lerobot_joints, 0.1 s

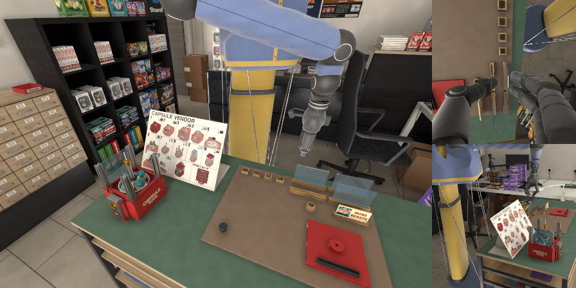R joints 88 11 -108 102 -71 0 26, 612 106 216, -12 3 -99, -89 43 12, 21, tips 0 -23 176, 15 21 178, -15 21 178. Torso joints 937. Base. Camera 1244 -208 650, -84 -4 -55, -3 100 -2
{"j1.pos": 87.6, "j2.pos": 11.1, "j3.pos": -108.1, "j4.pos": 102.2, "j5.pos": -70.7, "j6.pos": 0.4, "j7.pos": 26.3, "grip.pos": 14, "thumb_x.pos": 0.0, "thumb_y.pos": -22.7, "thumb_z.pos": 176.1, "index_x.pos": 15.2, "index_y.pos": 21.4, "index_z.pos": 177.7, "middle_x.pos": -15.2, "middle_y.pos": 21.2, "middle_z.pos": 177.9, "t1.pos": 936.7, "forward.pos": 0.0, "left.pos": 0.0, "turn_left.pos": 0.0}

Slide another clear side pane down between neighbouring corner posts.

{"j1.pos": 85.3, "j2.pos": 6.8, "j3.pos": -108.9, "j4.pos": 97.9, "j5.pos": -69.7, "j6.pos": -0.9, "j7.pos": 23.4, "grip.pos": 14, "thumb_x.pos": 0.0, "thumb_y.pos": -22.7, "thumb_z.pos": 176.1, "index_x.pos": 15.2, "index_y.pos": 21.5, "index_z.pos": 177.7, "middle_x.pos": -15.2, "middle_y.pos": 21.3, "middle_z.pos": 177.8, "t1.pos": 936.8, "forward.pos": 0.0, "left.pos": 0.1, "turn_left.pos": 0.0}
